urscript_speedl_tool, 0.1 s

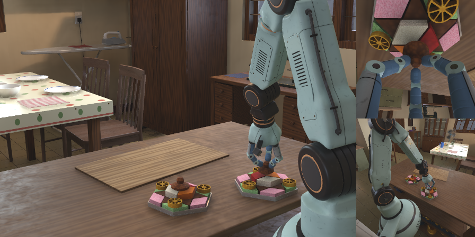R 260 466 1259, 16 92 36, -61 -20 77, 17, tips 0 -18 147, 15 10 147, -12 7 145. Base. Camera 551, 0 25 97, 100 1 0

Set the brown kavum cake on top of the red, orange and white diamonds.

speedl(in_tool([0.013, -0.008, 0.028, 0.00, 0.00, 0.00]), a=5)
rq_move(250)
set_thumb([0.000, 0.000, 0.000])
set_index([0.000, 0.000, 0.000])
set_middle([0.000, 0.000, 0.000])
set_base([0.000, 0.000, 0.00])
